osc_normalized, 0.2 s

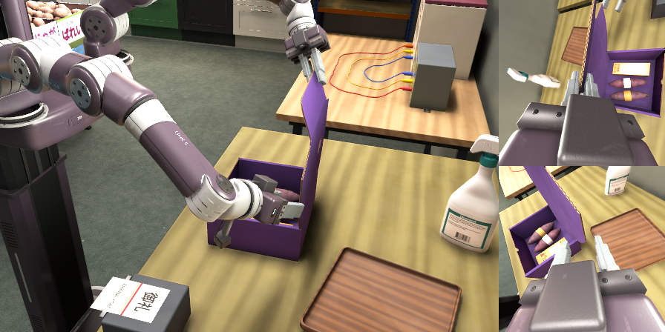R 678 -193 1106, 39 77 -50, 89 -45 0, 48. L 669 110 1251, 42 -63 -65, -86 -4 -52, 14. Base. Camera 833 -945 1659, -25 82 -52, 95 30 2

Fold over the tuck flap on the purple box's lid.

[-0.003, 0.000, 0.002, 0.000, 0.000, 0.000, -0.02, -0.077, -0.005, -0.026, 0.005, -0.224, -0.003, 0.82, 0.000, 0.000, 0.000]
